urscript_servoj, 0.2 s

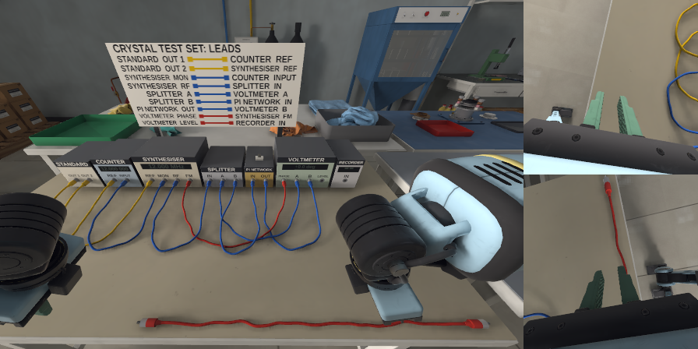R joints 140 37 -109 134 -84 99 3, 361 -220 68, 1 -41 -91, -100 -1 -1, 24. L joints 130 71 -98 139 81 -111 156, 358 372 73, 0 43 -90, 100 0 0, 24. Torso joints 328. Base. Head 0 37. Camera 226 0 443, 80 0 -60, 0 -100 0
servoj([2.4503, 0.6520, -1.9059, 2.3420, -1.4699, 1.7254, 0.0562]) # right
rq_move(200) # right
servoj([2.2672, 1.2354, -1.7117, 2.4222, 1.4147, -1.9334, 2.7223]) # left
rq_move(200) # left
set_torso([0.328])
set_base([0.000, 0.000, 0.0000])
set_head([-0.0016, 0.6399])

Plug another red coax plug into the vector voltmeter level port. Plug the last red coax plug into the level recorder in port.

servoj([2.4499, 0.6557, -1.9067, 2.3429, -1.4727, 1.7249, 0.0526]) # right
servoj([2.2677, 1.2302, -1.7110, 2.4222, 1.4172, -1.9355, 2.7262]) # left
set_base([0.000, -0.002, 0.0000])
set_head([0.0003, 0.6416])
